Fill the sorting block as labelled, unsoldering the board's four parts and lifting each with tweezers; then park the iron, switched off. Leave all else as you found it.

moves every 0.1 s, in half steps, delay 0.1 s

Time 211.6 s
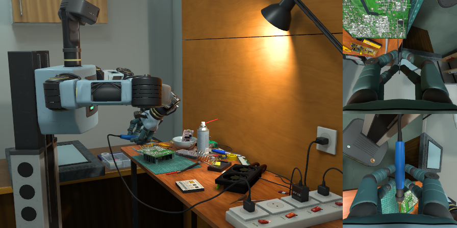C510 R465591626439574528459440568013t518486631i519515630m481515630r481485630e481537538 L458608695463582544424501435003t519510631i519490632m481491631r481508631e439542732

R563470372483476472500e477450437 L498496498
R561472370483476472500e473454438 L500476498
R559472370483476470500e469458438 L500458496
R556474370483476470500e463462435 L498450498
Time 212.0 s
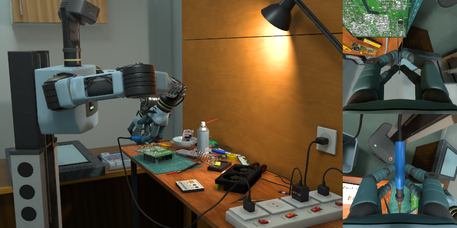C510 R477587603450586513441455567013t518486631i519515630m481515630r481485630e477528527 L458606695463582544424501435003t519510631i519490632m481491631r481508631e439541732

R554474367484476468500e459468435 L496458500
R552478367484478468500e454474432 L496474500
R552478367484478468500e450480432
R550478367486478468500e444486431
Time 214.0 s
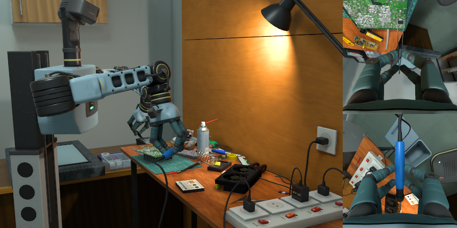C510 R501575519521596482409526533013t518486631i519515630m481515630r481485630e429532483 L458599694463582544424501435003t519510631i519490632m481491631r481508631e438540733

hold
R498498502
L498500502
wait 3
L518500470500518500500
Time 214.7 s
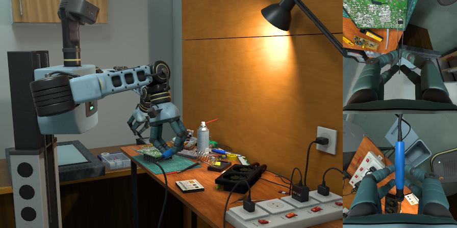C510 R501575520521596482409526533013t518486631i519515630m481515630r481485630e429532483 L458599695463582544424501435003t519510631i519490632m481491631r481508631e437540733

L537502438498536500500e593490461
Re502498502 L558504404498552500500e637468427
R498500498502498500500 L570506387498558500500e649446395
L574506382500562500500e642432374
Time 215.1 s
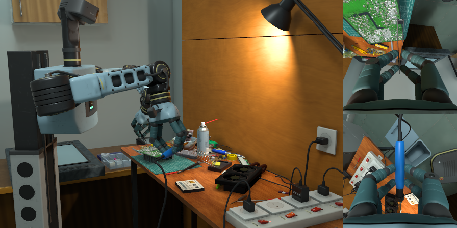C510 R501575520520596482409525533013t518486631i519515630m481515630r481485630e429531483 L465600683473582551411500454003t519510631i519490632m481491631r481508631e451538727

L576504380500562500500e619432363
L576504380498562498500e593446360
L577506378496562498500e572472367
L579508378496564498500e555492378
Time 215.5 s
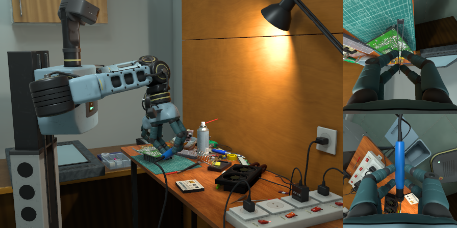C510 R500575519520596483409525532013t518486631i519515630m481515630r481485630e428532483 L479601662494581558401500489003t519510631i519490632m481491631r481507631e473527703

L579508378496566500500e540498386
L578508380498566500500e529502391
L578508380498566498500
R498498502 L578510380498566498500
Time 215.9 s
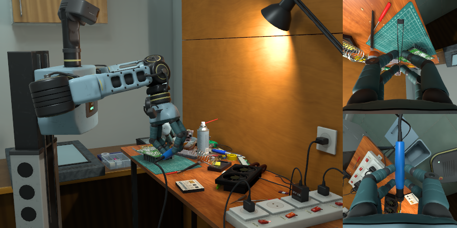C510 R500575519520596483409525532013t518486631i519515630m481515630r481485630e428532483 L494603640515581556404499528003t519510631i519490632m481491631r481507631e481526682

L580510383496566498500
L580510384496566500500
L582510385496566498500
L584514385498566498500e497528435
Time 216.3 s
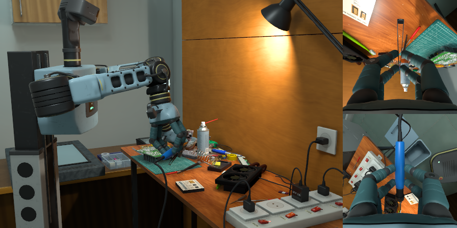C510 R500576519520596483409525532013t518486631i519515630m481515630r481485630e428532483 L509605619535582545422499562003t519510631i519490632m481491631r481507631e483528665

L584514387498564498500
L583518393498562498500
L580520401496558498500
L569526424496552498500
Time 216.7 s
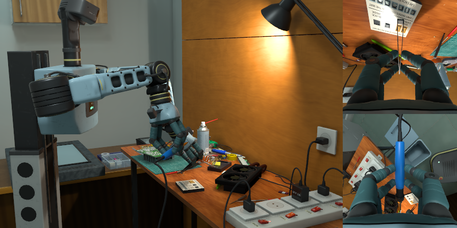C510 R500576519520596483409525532013t518486631i519515630m481515630r481485630e428531483 L524608598549582529450498587003t519510631i519490632m481491631r481507631e482533653

L558528448496542498500
L543530475498528498500
L529528493
L516518502498506498500
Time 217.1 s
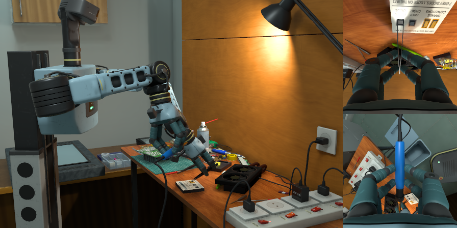C510 R500576519521596483409525532013t518486631i519515630m481515630r481485630e428531483 L533613589554582517471499596003t519510631i519490632m481491631r481507631e481538647

hold
L502500504
hold
hold
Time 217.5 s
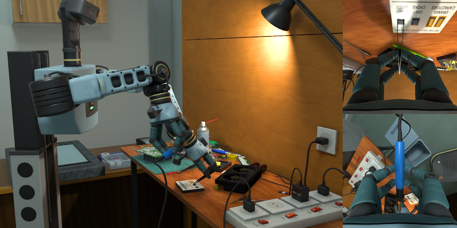C510 R500576519521596483409525532013t518486631i519515630m481515630r481485630e428531483 L535615589555582516472500596003t519510631i519490632m481491631r481507631e481540647

hold
hold
hold
L500498504
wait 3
L500504504
L502508504
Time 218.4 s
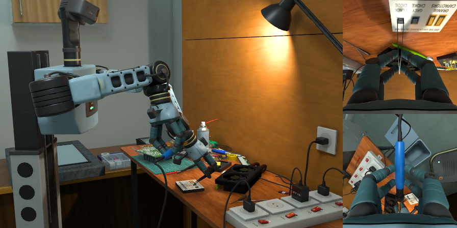C510 R500576519520596483409525532013t518486631i519515630m481515630r481485630e428531483 L535615589555582516472500596003t519510631i519490632m481491631r481507631e481539647

L504512504
L504510504
hold
hold
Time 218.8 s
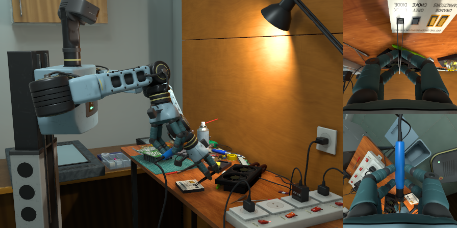C510 R500576519520596483409525532013t518486631i519515630m481515630r481485630e428531483 L536617590555582516472500596003t519510631i519490632m481491631r481507631e481541647

hold
Lt500504500i500496500m500503498r500498498
Lt500507500m500505498
Lt500507499m500506497
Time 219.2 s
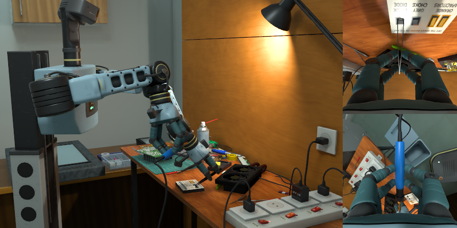C510 R500576519521596483409525532013t518486631i519515630m481515630r481485630e428531483 L536617590555582516472500596006t519512631i519489632m481491631r481508631e481541647

Lt500503500i500498500m500508497r500495498
Lt500498500m500508496r500493497
Li500501500m500508496
hold
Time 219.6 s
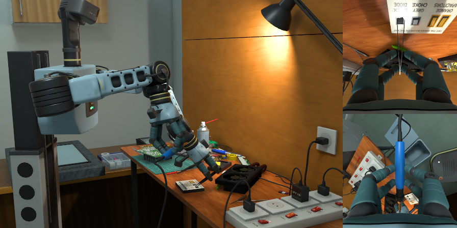C510 R500576519520596483409525532013t518486631i519515630m481515630r481485630e428531483 L536617590555582516472500596012t519515630i519486632m481493630r481509631e481541647

hold
hold
Lt500496501i500503499m500501500r500496499
Lm500502500r500494499
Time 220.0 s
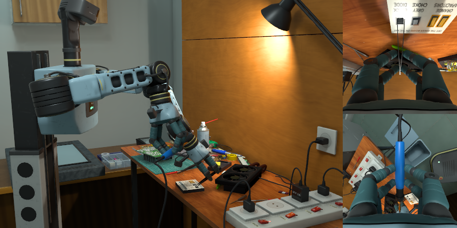C510 R500576519520596483409525532013t518486631i519515630m481515630r481485630e428531483 L536617590555582516472500596010t519513630i519487632m481493630r481509631e481541647

Lm500504499r500495499
Lt500498500m500506498r500494499
Lt500498500i500504499m500508497r500493498
Lt500497499i500505498m500509496r500492496
